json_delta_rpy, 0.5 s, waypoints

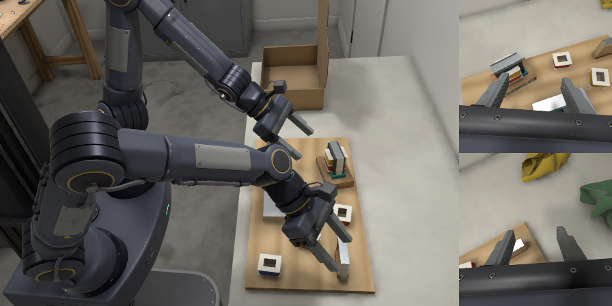R 607 -138 164, 60 -25 -76, -38 -92 0, 60. L 534 163 169, 73 -18 -66, -32 -94 -10, 76. Camera 534 -593 850, -18 71 -68, 98 14 -11

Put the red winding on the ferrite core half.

{"right": {"position": {"x": 0.2, "y": -0.2, "z": -0.1}}, "left": {"position": {"x": 92.9, "y": -102.2, "z": -98.9}, "rotation": {"roll": 1.2, "pitch": 20.5, "yaw": 11.9}}}
